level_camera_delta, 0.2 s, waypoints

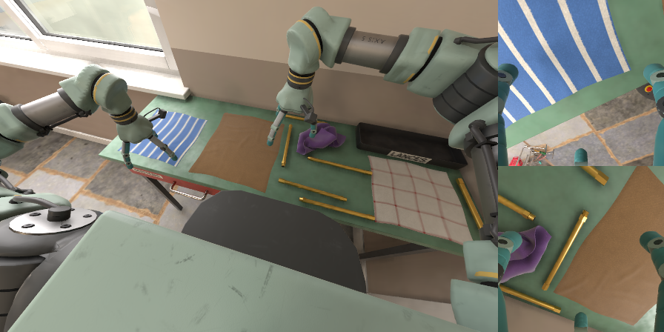R 121 370 388, 0 100 0, -96 0 28, 141, tips 0 -78 147, 68 39 147, -68 39 147. L -335 456 363, 0 100 0, 96 0 -28, 142, tips 0 82 147, 71 -41 147, -71 -41 147. Base. Head 16 56. Camera 1247, 0 83 56, 100 0 0

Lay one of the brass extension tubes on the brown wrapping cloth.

R502507505500500500481t500510500i491495500m509495500 L499501500500500500500 B500500500
